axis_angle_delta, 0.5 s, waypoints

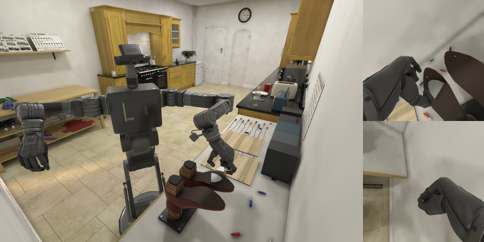R 296 -397 327, 0 0 -100, 100 1 0, 0, tips 15 41 124, 21 51 126, 4 50 125, -12 51 122, -27 53 110. L 529 263 291, -4 -2 -100, -86 -51 4, 31, tips 16 -15 108, 16 -79 109, 6 -44 74, -10 -40 66, -22 -39 60. Base. Camera 971 -72 778, -84 31 -44, 35 94 0

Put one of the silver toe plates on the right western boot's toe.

right position: 0.1 0.0 0.0; rotation: -0.17 0.45 -0.88 0.5; gripper: 0.0; thumb: 0.1 0.3 -0.1; index: -0.1 -0.4 -0.2; middle: 0.0 -0.1 0.0; ring: 0.0 0.0 0.0; little: 0.0 0.0 0.0
left position: -0.8 -0.6 -0.9; rotation: 0.08 -0.07 0.99 27.2; gripper: 3.1; thumb: 0.0 -0.1 0.0; index: 0.0 0.1 0.0; middle: 0.0 0.0 0.0; ring: 0.0 0.0 0.0; little: 0.0 0.0 0.0
base: 0.0 0.0 0.0
